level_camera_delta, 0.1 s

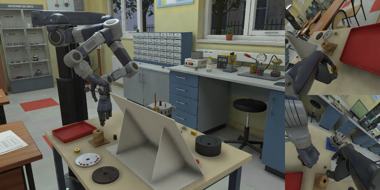R -213 338 1117, 0 100 0, 97 0 23, 23, tips 15 20 124, 15 73 125, 6 44 74, -10 40 66, -21 39 60. L -231 498 1194, 0 100 0, -5 0 100, 8, tips 16 -31 124, 15 -64 125, 6 -44 66, -9 -40 59, -21 -39 53. Base. Camera 1360, -1 28 96, 100 3 0

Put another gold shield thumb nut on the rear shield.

R500500500500500500499i500500500m500500500l500500500 L523469502500500500492t501490497i501509498m500500498r500499499l500500499 B500500500
